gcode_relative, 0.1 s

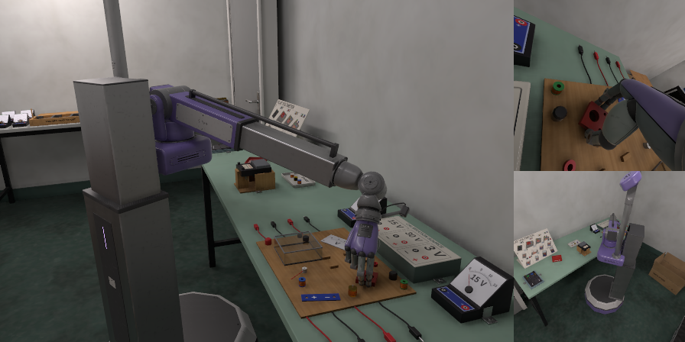R 51 -814 22, 0 0 -100, -94 -35 0, 47, tips 15 14 122, 23 76 123, 6 77 123, -9 31 78, -18 32 70. Base. Camera -777 -1274 606, 67 68 -31, 71 -71 -4

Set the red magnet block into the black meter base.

G91 G1 X0.0 Y0.0 Z0.0 A0.0 B0.0 C0.0 S29.5
M100 (thumb) 1.0 6.5 -2.2
M100 (index) -0.4 -3.8 -0.5
M100 (middle) -0.5 -3.4 -0.8
